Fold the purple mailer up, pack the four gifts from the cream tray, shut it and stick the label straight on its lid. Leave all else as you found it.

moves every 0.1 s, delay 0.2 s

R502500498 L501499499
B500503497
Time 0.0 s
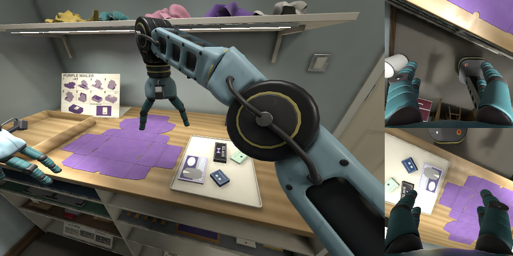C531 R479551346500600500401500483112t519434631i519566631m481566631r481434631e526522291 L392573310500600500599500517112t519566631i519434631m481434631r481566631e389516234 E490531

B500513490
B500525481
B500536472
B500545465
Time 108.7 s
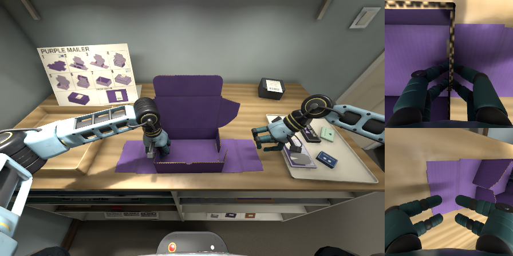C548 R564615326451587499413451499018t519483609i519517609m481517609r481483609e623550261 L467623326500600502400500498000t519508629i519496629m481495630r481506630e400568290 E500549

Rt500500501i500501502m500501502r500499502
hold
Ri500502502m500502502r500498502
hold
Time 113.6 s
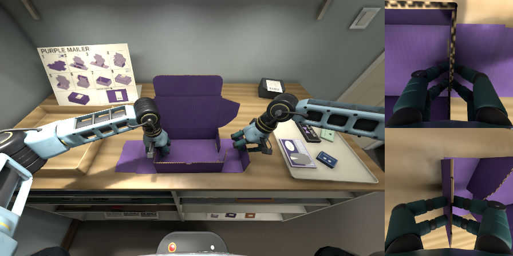C548 R548616326473596500404473498000t519492606i519508607m481508607r481492606e615543275 L467623327500600502400500498000t519508629i519496629m481495630r481507630e400568290 E500549

R460473500500500481500e453466537
R455479499500500479500m500497497
R451487499500500479500i500496496 Li500536470r500460468
R448493499500500481500t500501501i500494494m500493494r500504499
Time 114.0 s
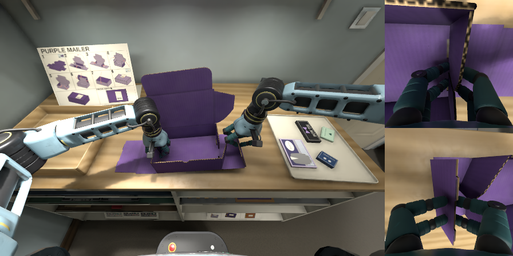C548 R539606326489599501401489498003t519491606i519510609m481510610r481490607e606534283 L467623326500600501400500498000t519508629i519496629m481496629r481507630e400568290 E500549

R445501499500500483500r500505498
R449504500500500485500 Lt500471483i500533473
R468503499501500490500m500495495
Rr500503500
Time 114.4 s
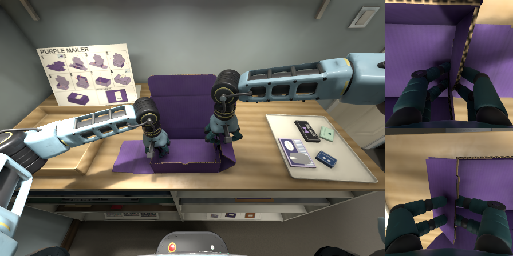C548 R522603325515599500401515498004t519490606i519510610m481510610r481490606e578526297 L467623326500600501400500498000t519510630i519497628m481495629r481507630e400568289 E500549

R495502499m500493494
R498501499500500501500
hold
hold
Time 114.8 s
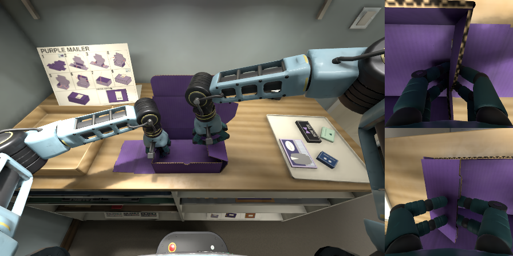C548 R517603325522598501402522499004t519490605i519511611m481511611r481490606e573526298 L468623326500600502400500498000t519509630i519497629m481495629r481507630e400568289 E500549

hold
R503494500500500507500t500500501i500497497m500496497r500501500
R507487500500500514500t500500501i500499500m500499500r500499500
R513480500500500519500t500498500i500502500m500502500r500498500
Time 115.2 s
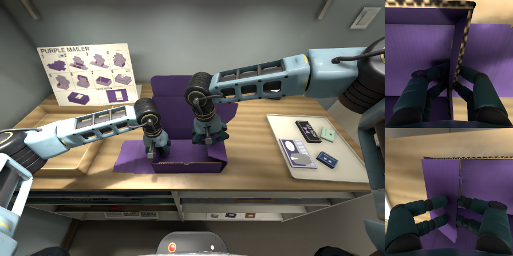C548 R517603325522598501402522499004t519490605i519511611m481511611r481490606e573526298 L468623326500600502400500498000t519509630i519497629m481495629r481507630e400568289 E500549

R519476500500500521500t500496500i500505500m500505500r500496500
R528470501499500523500t500489501i500513499m500513499r500489501
R536468501499500526500t500476510i500521506m500521506r500479511
R546473501499500529500t500482509i500519506m500519506r500480511 L500508498500500500500
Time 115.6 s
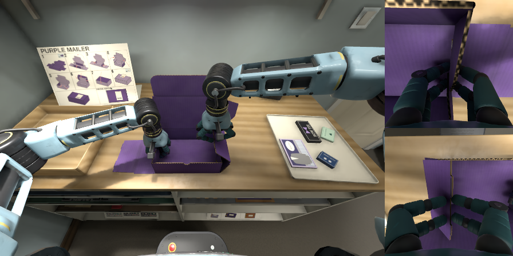C548 R521596325500600501400500498011t519487606i519514611m481514611r481487606e591527291 L468623326500600502400500498000t519509630i519497629m481495629r481507630e400568289 E500549

R553483501499500531500t500488507m500512505 L500505498501500500500
R557495501499500530500t500496503 L500503498502500500500
R559505501499500529500i500502501 L500501498502500500500
R555515500499500528500 L500500498
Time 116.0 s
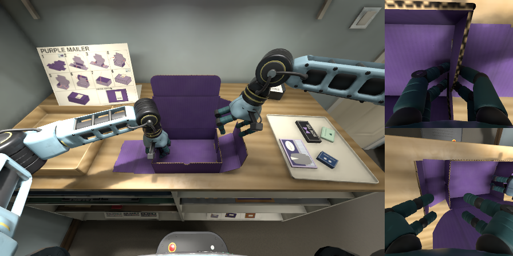C548 R536588325467594500406467498050t519467616i519533616m481533617r481467616e615537274 L468623326500600504400500498000t519509630i519497629m481495630r481507630e400567289 E500549

R550525499499500527500
R537538499500500523500
R523547499500500518500
R512548499500500513500 L499501499
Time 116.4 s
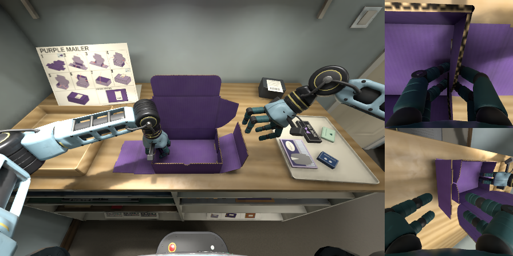C549 R553593325437578499422437499052t519466617i519534617m481534617r481466617e624549257 L468623325500600505400500498000t519509630i519497629m481495630r481507630e399567288 E500549

R505542499500501510500
R502527499
R501514499
hold
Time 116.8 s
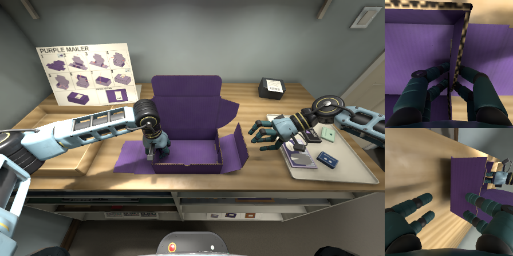C549 R557606325426567498433426499052t519466617i519534617m481534617r481466617e625553256 L468623325500600505400500498000t519509630i519497629m481495630r481507630e399567288 E500549

hold
hold
hold
hold
R499499499
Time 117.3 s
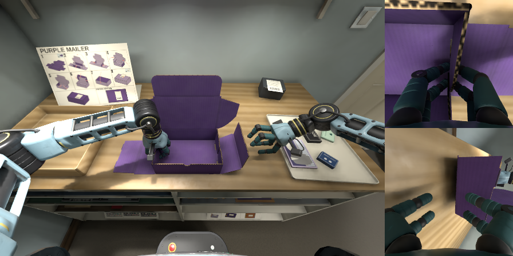C549 R558610325425566499434425499052t519466617i519534617m481534617r481466617e625553256 L468623325500600505400500498000t519509630i519497629m481495630r481507630e399567288 E500549

Li500535471m500538469
hold
R499499499
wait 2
R488502498500500501500e499498506 L500500499505501500500
R477505497500500502500e498497510 L500500499508501500500
R466507496500500503500 L500500498507501500500
R461508496500500503500
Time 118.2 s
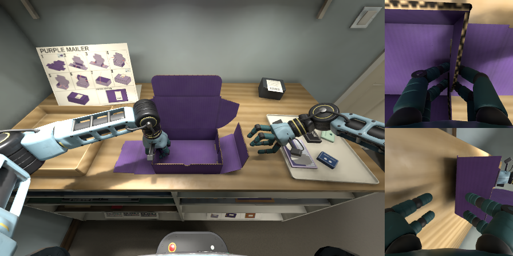C549 R557610325425566499434425499052t519466617i519534617m481534617r481466617e624553257 L468623325500600506400500498000t519509630i519497629m481495630r481507630e399567288 E500549

R463508496500501503500 L499500499
R468507496501501503500
R478505497 L499500499501500499500
Rm500501501
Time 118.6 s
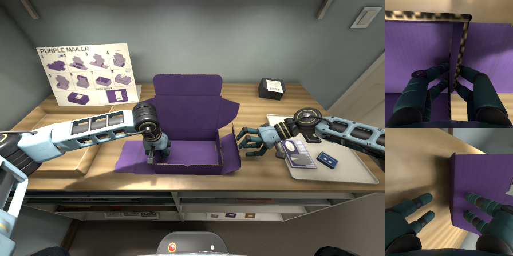C549 R545613324422563499437422499052t519466617i519534617m481534617r481466617e623553261 L468623325500599511400500499000t519509630i519497629m481495630r481507630e398567287 E500549

hold
hold
hold
R489497497500500500500 L500499499500501500500
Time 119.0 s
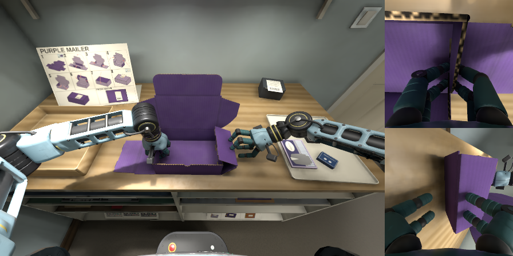C549 R540614324421561500439421499053t519466617i519535617m481534617r481466617e622554263 L468623325500599511400500499000t519509630i519497629m481495630r481507630e398567287 E500549

R478493496500501501500 L500498500498502500500
R471486496500501498500
R470482497500501495500
R469482498500500489500
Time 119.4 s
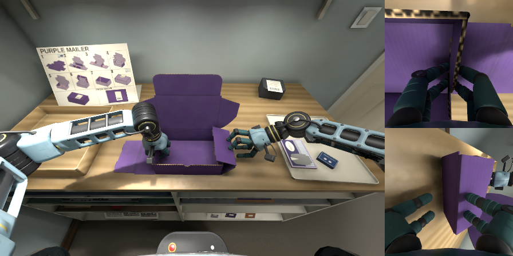C549 R537613324421561500439421500053t519466617i519534617m481535617r481466617e622554264 L468623325500599510400500500000t519509630i519497629m481495630r481507631e398567287 E500549

R467486499500500483500e482475530
R469495499500500477500e472466538
R474504499500500471500
R483511499500500467500
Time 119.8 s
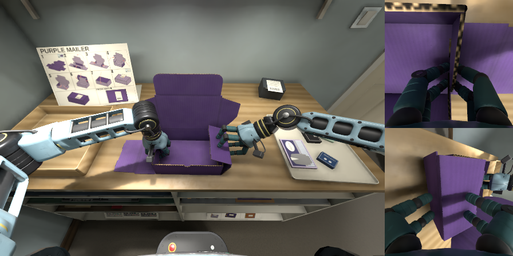C549 R525608323430571500429430500053t519466617i519534617m481535617r481466617e616546274 L468623325500600509400500501000t519509630i519497629m481495630r481507631e398567288 E500549

R490514500500501466500
R495515500501501467500
R497515500501501470500i500499500r500501500
R500515499500500477500t500505499i500493499m500493499r500507499
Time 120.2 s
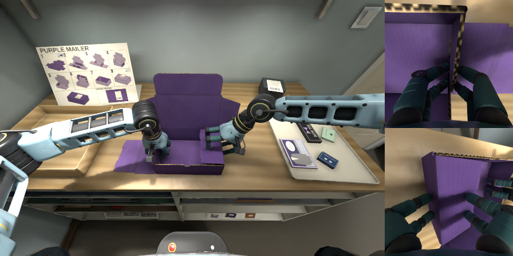C549 R521611323456590500410456501053t519466617i519534617m481535618r481466617e605535284 L468622325500600509400500501000t519509630i519497629m481495630r481507631e399567287 E500549

R503514499500500485500
R504513499500500491500m500494498r500506498
R504512499500500495500r500505498
R504510499500500496500t500503498i500496498m500496498r500505498
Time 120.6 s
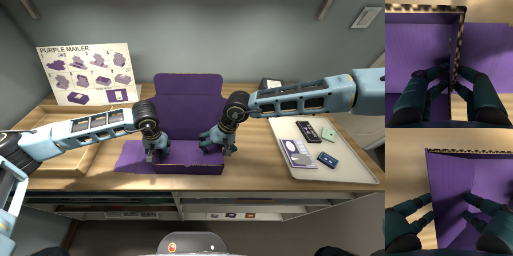C549 R521616323485599501401485501045t519469616i519530617m481530617r481469616e591528292 L468622325500600509400500501000t519509630i519497629m481495630r481507631e399567287 E500549

R503508499500500497500i500497498r500504498
R503507498500500497500t500502498i500497497m500497498
R503507498500500497500t500502498i500497498m500497498r500504498
R503507499500500497500t500503498i500496498m500496498r500504498
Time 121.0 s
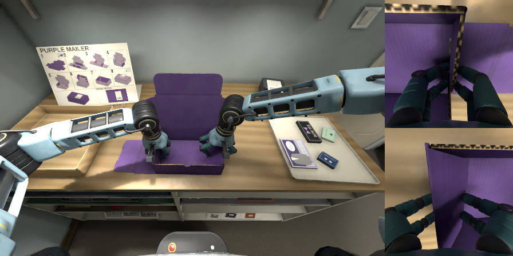C549 R522619323489599500401489501038t519472615i519527615m481527615r481473615e589529293 L468622325500600509400500501000t519509630i519497629m481495630r481507631e399567287 E500549

R504506499500500497500t500503497i500496497m500496497r500505496 Li500535472m500538468
R504505499500500496500t500504498i500495497m500495497r500506497
R504504499500500496500t500504497i500495496m500495496r500506496
R504504499500500496500t500506494i500492493m500492492r500508493
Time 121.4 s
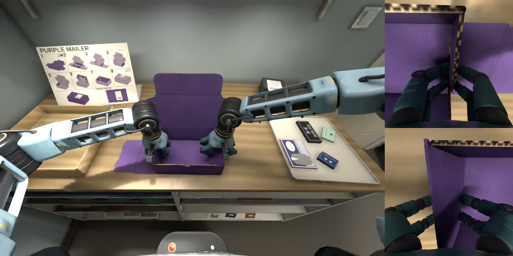C549 R524622323493600500400493501031t519476612i519522611m481523612r481477611e587529294 L468622325500600509400500501000t519509630i519497629m481495630r481507631e399567287 E500549

R504504499500500497500t500509494i500489493m500489492r500511493 L500499499
R504504499500500497500i500489494r500511494
R504504499500500497500t500506498m500491495
R503505499i500490494m500491495
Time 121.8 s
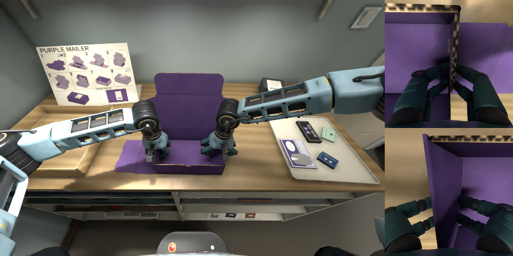C549 R525623323497600500400497501022t519481607i519519608m481519608r481481607e586529294 L468622325500600509400500501000t519509630i519497629m481495630r481507631e399567287 E500549

R502507499m500491495
R501509499i500490494m500491495
R501511499500499500500t500503498i500491494m500491495r500507498
R501512499t500504498
